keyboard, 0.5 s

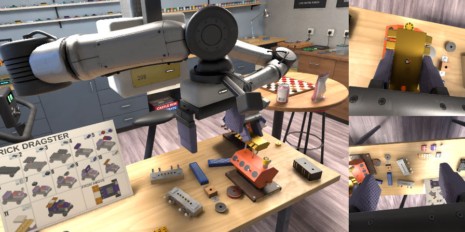R 51 213 365, 0 100 0, -86 0 -52, 94. L 242 442 714, 24 82 -52, -91 0 -41, 41. Base. Camera 645, -4 43 90, 100 8 0

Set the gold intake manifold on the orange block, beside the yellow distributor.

L> f13 x10
